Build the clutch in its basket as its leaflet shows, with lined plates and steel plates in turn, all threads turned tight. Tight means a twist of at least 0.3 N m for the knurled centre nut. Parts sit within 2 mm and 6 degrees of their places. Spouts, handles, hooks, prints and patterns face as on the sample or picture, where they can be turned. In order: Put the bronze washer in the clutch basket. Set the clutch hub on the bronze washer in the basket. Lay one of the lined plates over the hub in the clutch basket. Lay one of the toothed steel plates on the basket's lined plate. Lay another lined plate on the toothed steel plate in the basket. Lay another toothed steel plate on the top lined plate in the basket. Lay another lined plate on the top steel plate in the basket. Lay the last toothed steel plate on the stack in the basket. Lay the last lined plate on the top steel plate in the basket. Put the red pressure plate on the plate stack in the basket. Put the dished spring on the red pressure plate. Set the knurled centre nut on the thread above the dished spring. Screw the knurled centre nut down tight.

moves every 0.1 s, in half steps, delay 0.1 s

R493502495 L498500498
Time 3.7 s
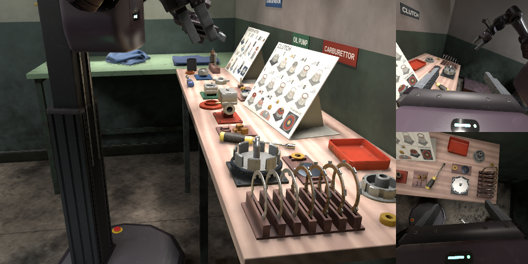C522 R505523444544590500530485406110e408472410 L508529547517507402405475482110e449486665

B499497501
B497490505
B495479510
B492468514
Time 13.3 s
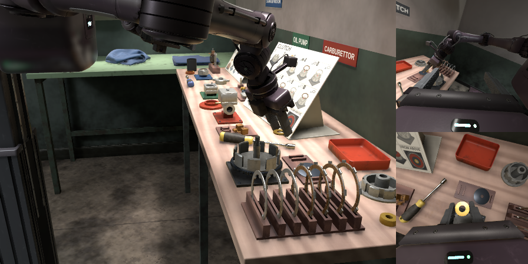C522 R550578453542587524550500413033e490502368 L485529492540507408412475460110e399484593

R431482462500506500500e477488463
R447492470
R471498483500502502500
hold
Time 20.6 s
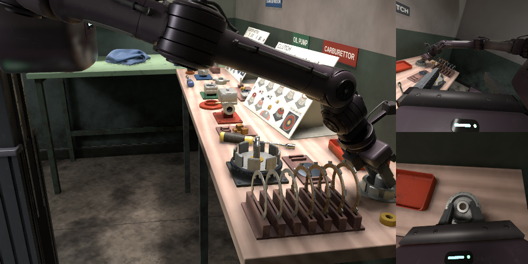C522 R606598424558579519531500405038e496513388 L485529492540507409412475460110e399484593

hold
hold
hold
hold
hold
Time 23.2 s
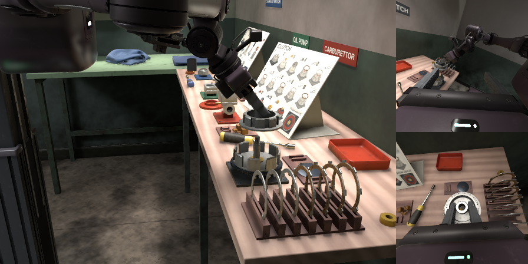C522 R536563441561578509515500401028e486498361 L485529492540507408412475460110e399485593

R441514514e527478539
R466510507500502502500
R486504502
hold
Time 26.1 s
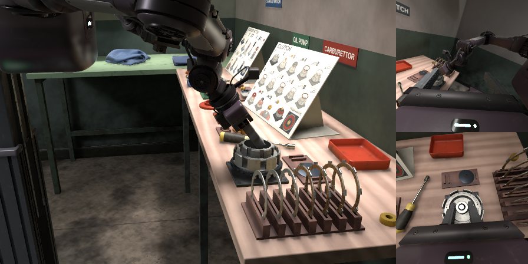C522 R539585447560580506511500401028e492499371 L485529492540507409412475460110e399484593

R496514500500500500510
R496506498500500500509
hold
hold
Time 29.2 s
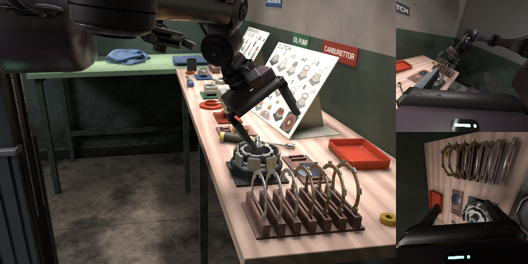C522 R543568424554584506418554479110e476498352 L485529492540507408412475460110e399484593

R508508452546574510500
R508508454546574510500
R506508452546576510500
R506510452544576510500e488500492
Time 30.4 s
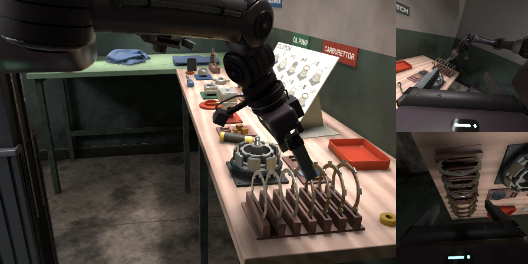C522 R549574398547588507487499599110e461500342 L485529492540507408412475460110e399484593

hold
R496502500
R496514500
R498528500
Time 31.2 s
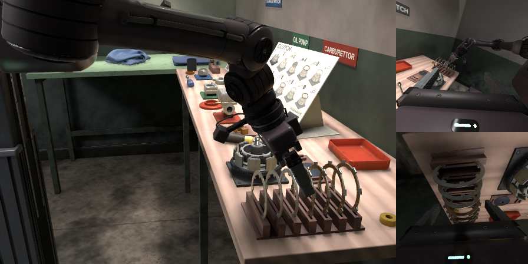C522 R549584399546588506487500599110e463503343 L485529492540507409412475460110e399484593

R504536500
R504526500e525508517
R504518502
R506510500500500500460
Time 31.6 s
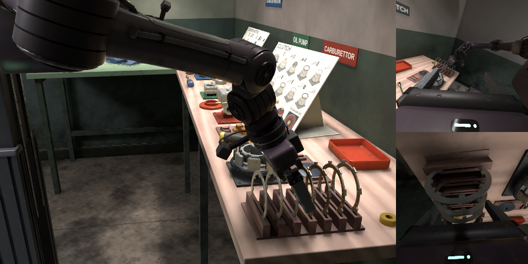C522 R551591399546589506487500599110e465505344 L485529492540507409412475460110e399485593

R500504500500500500460
R498498500500500500460
hold
R498498500
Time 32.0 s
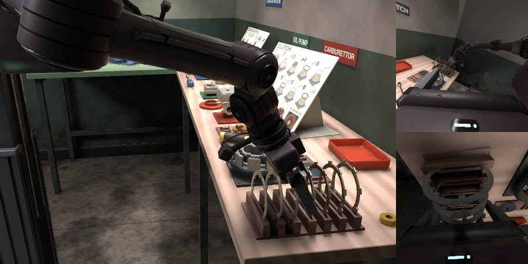C522 R551592399546589506487500599107e466505345 L485529492540507409412475460110e399485593

R498500500500500500460
R498500500500500500490
R498500500500500498490
R498500500500500498490
hold
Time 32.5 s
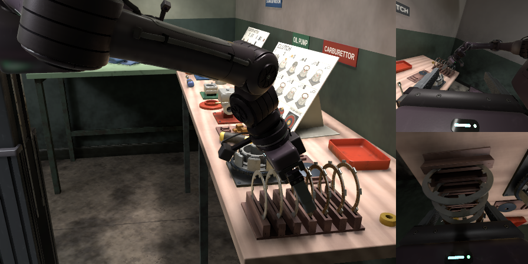C522 R551592399546588506487500599099e466505345 L485529492540507408412475460110e399485593

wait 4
R500500502
hold
hold
hold
R500490500
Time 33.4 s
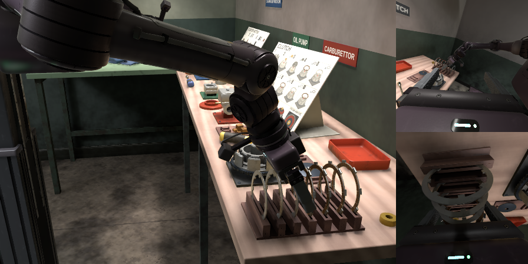C522 R551592399546589506487500599099e466505345 L485529492540507408412475460110e399485593

R500480500
R498462500
R498446502500498498500
R498434502498494498500
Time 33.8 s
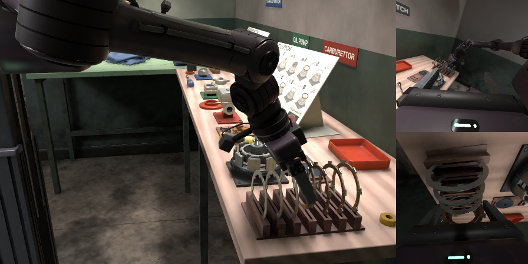C522 R551586400546588506487500599099e465504344 L485529492540507408412475460110e399485593

R496428506494486498500
R494436514486466492500
R491448522476448487500
R491458528471434483500
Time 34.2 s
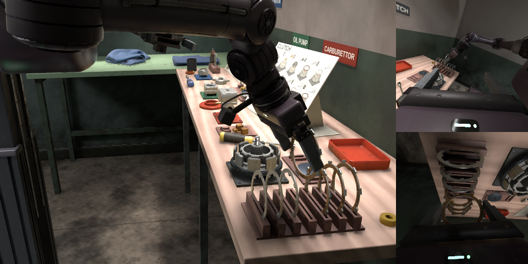C522 R551571402549587508468509594099e463500343 L485529492540507408412475460110e399485593

R491464536467426479500
R487472540463424477500
R487476542461424477500e510492504
R486482544461426475500
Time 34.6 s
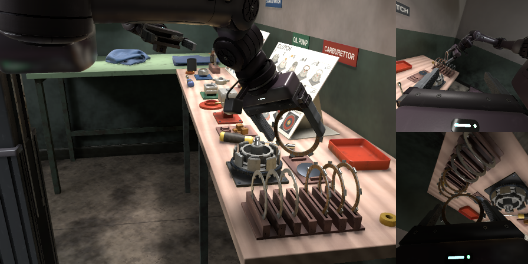C522 R549564410556582515428538558099e461498341 L485529492540507408412475460110e399485593

R484488547461426473500
R482496547457428470500
R484502545457430469500
R484506545455432466500
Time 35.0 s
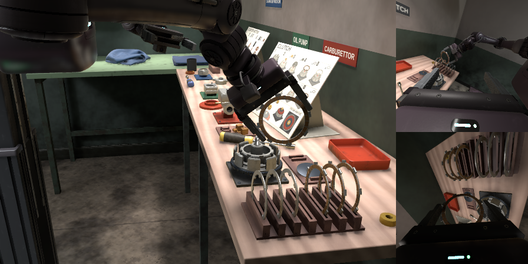C522 R546561420562575523423564498099e460498341 L485529492540507408412475460110e399485593

R486508546453434464500
R484514545453436464500
R484516543451436462500
R485520541449438460500
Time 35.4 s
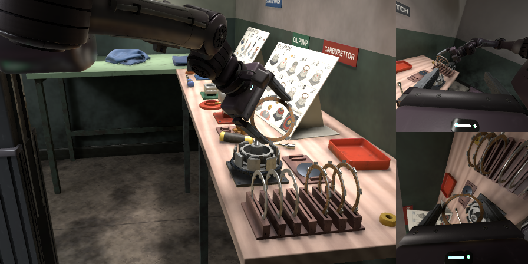C522 R544564430567568530457569442099e461499341 L485529492540507408412475460110e399485593

R485520541449440458500e523512517
R487522542449440456500
R489522540447442456500
R487526538447446456500
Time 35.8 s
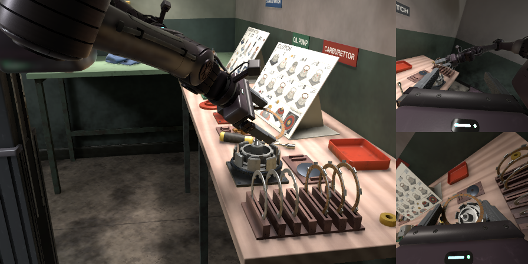C522 R541569440572559537510544411099e463502343 L485529492540507409412475460110e399484593

R487526536451452456500
R489530528461464465500
R491534520473476475500
R494532510484486485500
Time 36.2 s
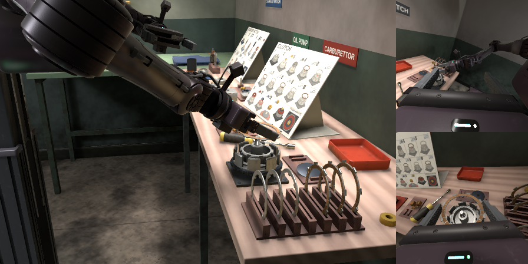C522 R539575447575551542546506411099e467507346 L485529492540507409412475460110e399485593

R496528502e521508517
R496516500
hold
R496502498
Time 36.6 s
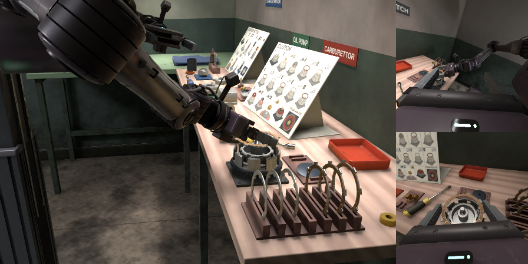C522 R539580448575550543550500413099e470509349 L485529492540507409412475460110e399485593

hold
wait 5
R496510498500498500500
R496518498502496500500
R496522500
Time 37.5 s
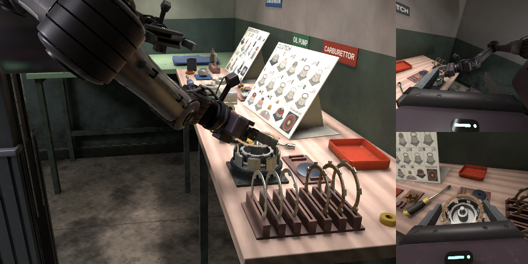C522 R539580447575550543550500414099e470509349 L485529492540507409412475460110e399485593

R498522500502498500500
R498516500
R498512498500500500511
R496506500
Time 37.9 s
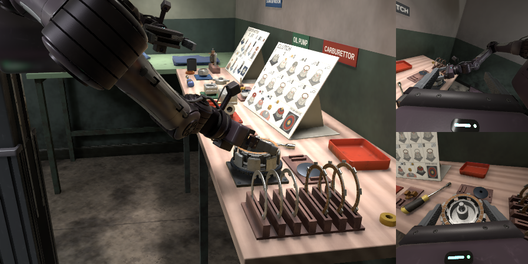C522 R539585447574550546552502414099e471511350 L485529492540507409412475460110e399485593

R496502500
hold
hold
hold
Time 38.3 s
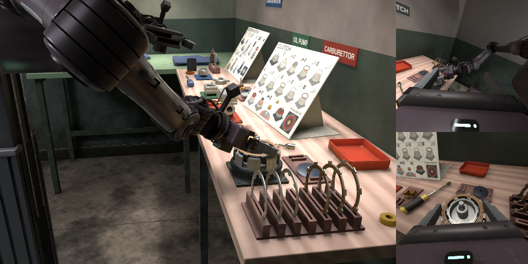C522 R539585447574550545552501414106e471511350 L485529492540507408412475460110e399485593

hold
hold
R496484500
R496466498502500500500
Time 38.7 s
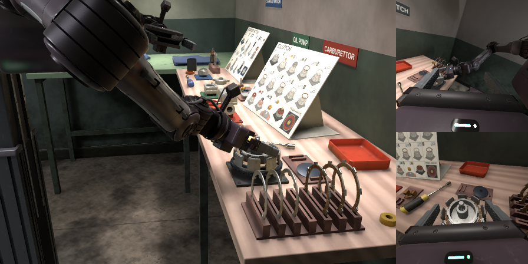C522 R539585447574550545552501414110e471511350 L485529492540507409412475460110e399485593

R496454494504504502500
R494452490510510508500
R493462480523524521500
R491476468537538533500
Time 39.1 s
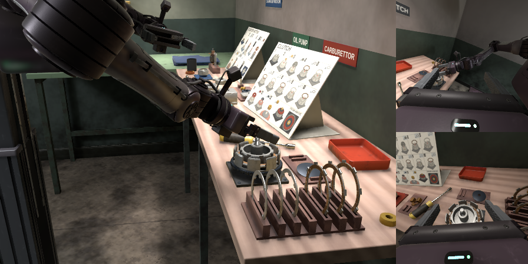C522 R538575446574551544546509412110e468507346 L485529492540507408412475460110e399485593

R489486458547548542500
R488496452552556546500
R486500449552562546500
R486500449553564544500
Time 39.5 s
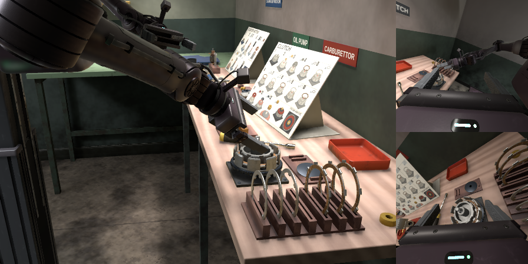C522 R536572435571561534494554416110e459503341 L485529492540507408412475460110e399485593

R488500450553568542500
R486502451553570540500
R486504451551572536500
R486504449549572534500e502490498
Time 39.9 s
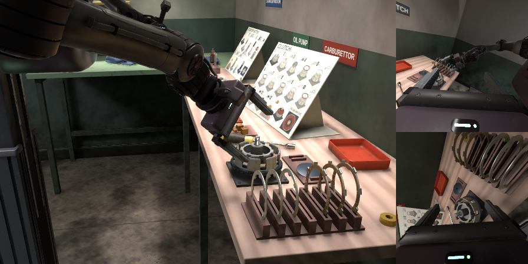C522 R534572426567569525446570452110e455501339 L485529492540507408412475460110e399485593

R486504449547574532500e508490502
R488504450545578530500
R486504449545580528500
R486506449543580524500
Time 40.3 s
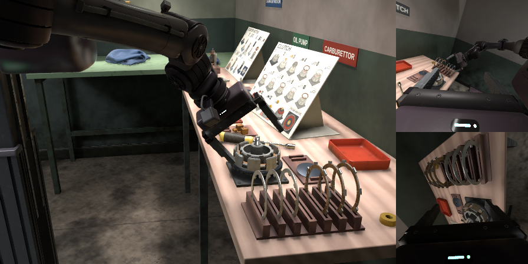C522 R531572415562577514421560516110e453498338 L485529492540507408412475460110e399485593

R486508449541582521500
R486506449541584519500
R486508449539586515500
R486508451536582513500
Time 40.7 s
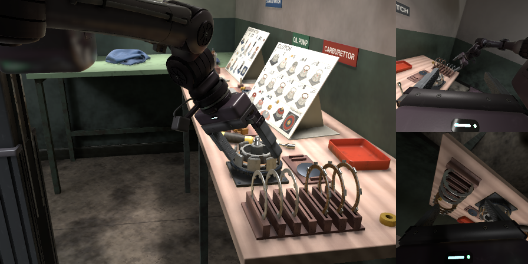C522 R529574403554584503444533576110e451498337 L485529492540507408412475460110e399485593

R487506460528570511500
R489506470520554507500
R494504486512530502500
R496502496
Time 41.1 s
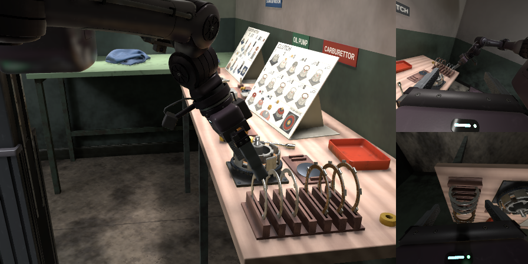C522 R527575396548587495485514598110e451497337 L485529492540507409412475460110e399485593

hold
hold
hold
hold
R498514500498500500500
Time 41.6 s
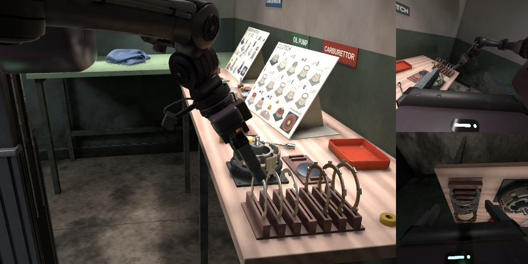C522 R527575396548587495486513598110e451497337 L485529492540507408412475460110e399485593

R500530500
R500542498496500502500
R500548498494500500500e533514515
R502550500496500500500
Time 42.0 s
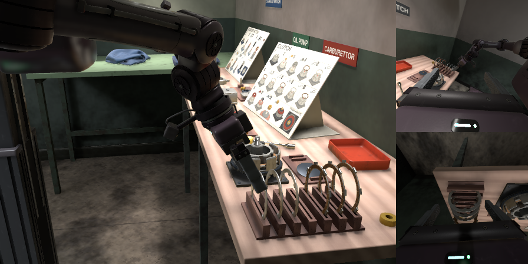C522 R527582395547588493486515598110e453499338 L485529492540507409412475460110e399485593

R504544500
R504536500498500500500
R506526500
R506518500
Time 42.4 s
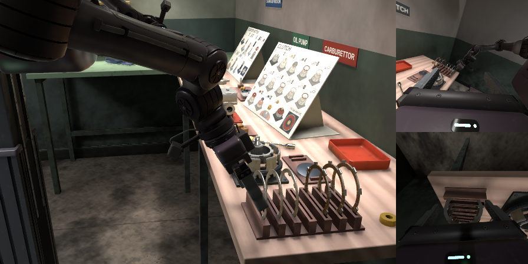C522 R529591396547588491486517597110e457501340 L485529492540507409412475460110e399485593

R504512500500500500460
R500504500500500500460
R498498502500500500460
R498496500
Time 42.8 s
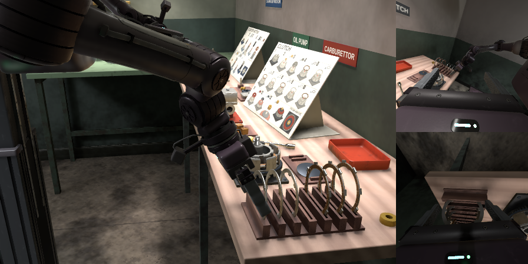C522 R530593396547588491486518597104e458503340 L485529492540507409412475460110e399485593

R498498500500500500460
R498500500500500500490
R498500500500500498490
R498500500500500498490
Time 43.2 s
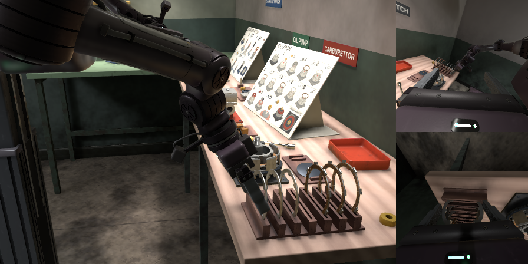C522 R530593396548588491486518597098e458503340 L485529492540507409412475460110e399485593

R498500500500500500500
hold
hold
hold
R498492498
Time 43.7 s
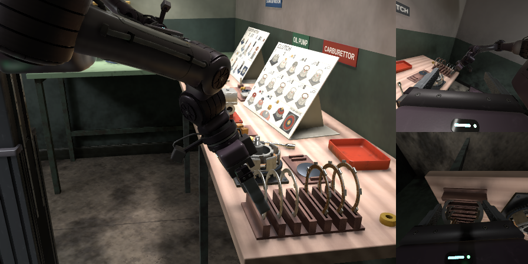C522 R530592396547588491486518597098e458503340 L485529492540507409412475460110e399485593

R498478498
R498458500
R498442500
R496430500496492500500
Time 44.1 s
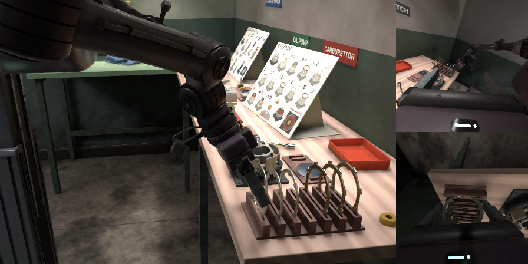C522 R530587396548588491486517597098e457501340 L485529492540507408412475460110e399485593

R498426502492478500500
R500430506488456500500
R500440510482436497500
R501450518476422493500
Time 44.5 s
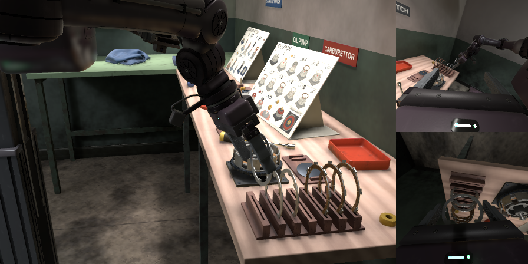C522 R530572397549587495469523592098e454497338 L485529492540507408412475460110e399485593

R503456526472416491500
R505466536470414487500
R506476544471412483500
R506488550471414479500
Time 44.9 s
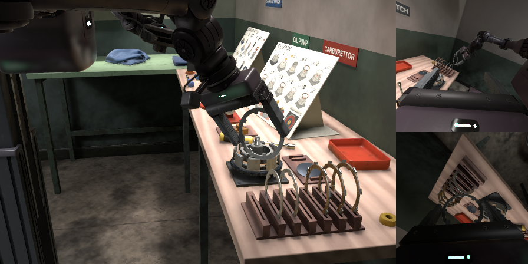C522 R531562402553584510425541551098e448495336 L485529492540507408412475460110e399485593

R508498552471416477500
R506506554469418473500
R506512552467418469500
R506516552467420465500e526508507
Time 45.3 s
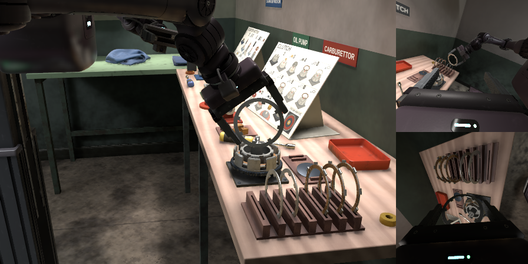C522 R533561414555579526421560487098e448495336 L485529492540507409412475460110e399485593

R506518550469420461500e524508509
R504518550467422457500e526512509
R504522548468426455500
R504522548468428453500
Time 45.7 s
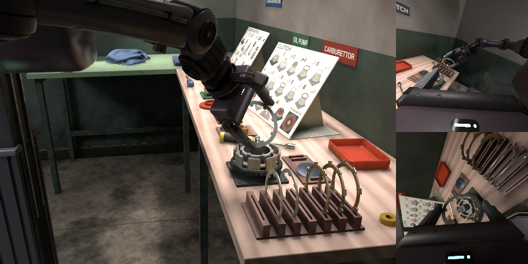C522 R535565427556570543472565430098e451497337 L485529492540507409412475460110e399485593

R504522548468428449500
R504520548468432445500
R504520548468434443500
R502518548468436441500
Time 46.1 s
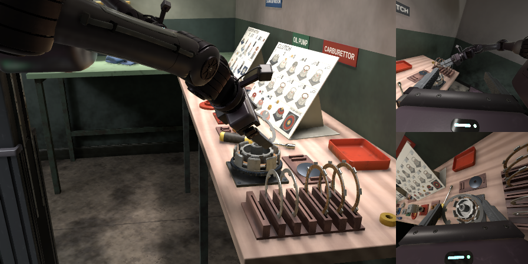C522 R537569436556562555529548417098e455500339 L485529492540507409412475460110e399485593

R502520546470442441500e545518524
R503526536478454451500e543522526
R503530526485468463500e537526525
R498532514491484482500
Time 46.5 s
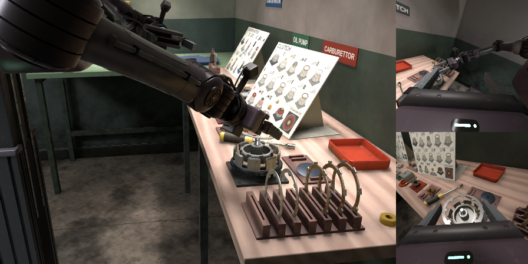C522 R538574446553552567574509434098e461504342 L485529492540507409412475460110e399485593

R496528504496494494500
R496516500
hold
hold
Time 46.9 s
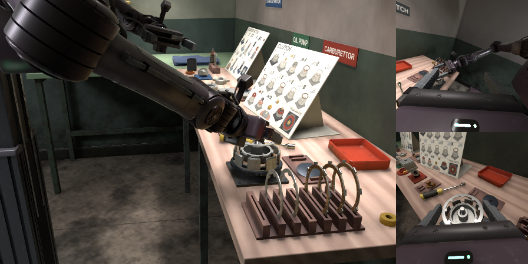C522 R538580448552550569580500440098e464507344 L485529492540507409412475460110e399485593

R498508498500498498500
R498514498500496498500
R496520500502496500500
R496522500500496500500
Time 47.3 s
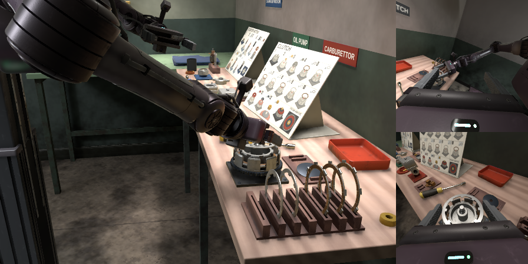C522 R538581448551550570581500441098e464508344 L485529492540507409412475460110e399485593

R496522500500496498500
R498518500
R498514498
R498510498
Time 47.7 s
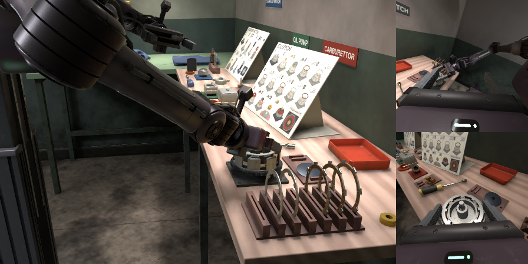C522 R538586448550549571582500443098e465510346 L485529492540507409412475460110e399485593

hold
hold
R496502502
R496502502500498500512
hold
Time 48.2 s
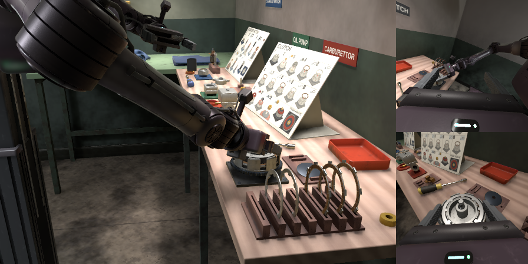C522 R538587448550549571582500443098e466510346 L485529492540507408412475460110e399485593

hold
hold
hold
hold
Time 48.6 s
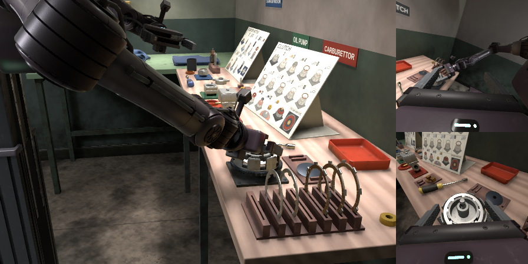C522 R538587448550549572582499443110e466510346 L485529492540507408412475460110e399485593

R500500500500500500500
R500496500
R500492500
R498494500
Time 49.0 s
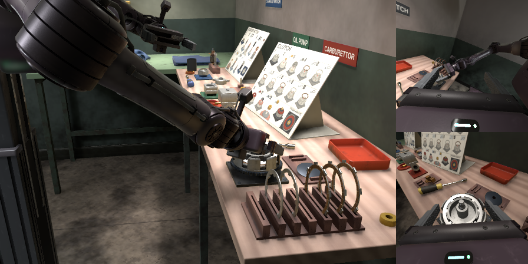C522 R538586448550549571582500443110e466510346 L485529492540507408412475460110e399485593

hold
hold
R498494500500500500478
R504490500
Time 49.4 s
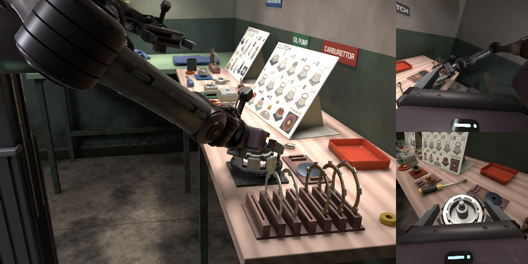C522 R538586448550549572582500443110e465510346 L485529492540507409412475460110e399485593

R514490502
R522492507
R530496507
R534500509
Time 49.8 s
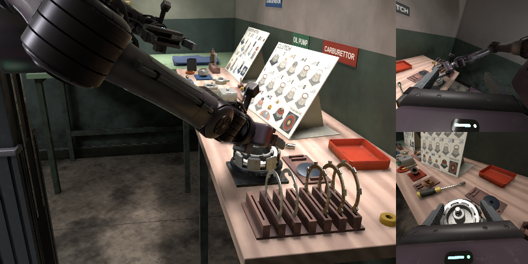C522 R542584449549549572582500443088e467510346 L485529492540507409412475460110e399485593

R528504507
R516506505
R506506504
R500508504
